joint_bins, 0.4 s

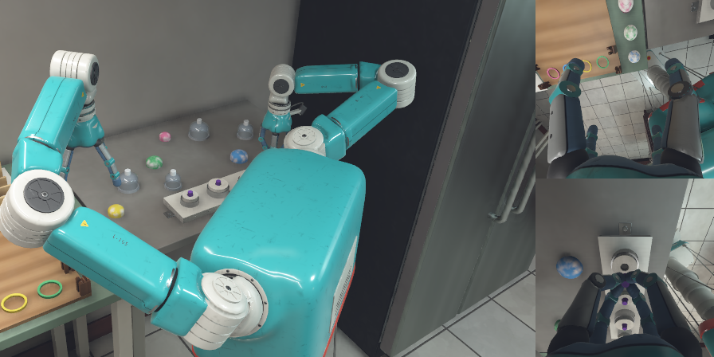R joints 86 141 -89 139 -74 79 91, 192 -496 94, 0 0 -100, -21 98 0, 8, tips 0 -9 123, 10 0 123, 0 13 123, -11 0 123. L joints 117 42 -67 85 -62 107 -15, 412 76 301, 0 0 -100, 0 -100 0, 126, tips 0 73 123, 73 0 123, 0 -73 123, -73 0 123. Torso joints 360. Base. Camera -204 941 1023, 22 -79 -57, -94 -33 10

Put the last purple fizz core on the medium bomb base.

126 125 114 130 117 116 129 0 128 128 128 128 128 128 128 128 128 128 128 128 128 128 128 128 128 128 128 255 128 128 128 128 128 128 128 128 128 128 128 128 128 128 128 128
